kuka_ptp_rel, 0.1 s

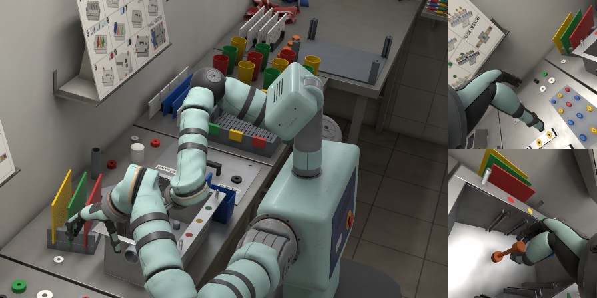R joints 120 20 -95 113 -137 117 -68, 379 31 115, 3 -1 -100, 82 -57 3, 27, tips 13 20 104, 20 59 106, 4 61 105. L joints 4 99 37 130 122 -100 77, 381 340 280, 0 0 -100, -100 0 0, 81, tips 13 10 103, 18 -89 104, 3 -90 105. Torso joints 230. Base. Camera -190 1382 1256, 25 -81 -53, -93 -36 11

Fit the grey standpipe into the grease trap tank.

R: GRIP(32.3)
R: SET_middle({middle_x 0.0, middle_y -1.2, middle_z 0.0})
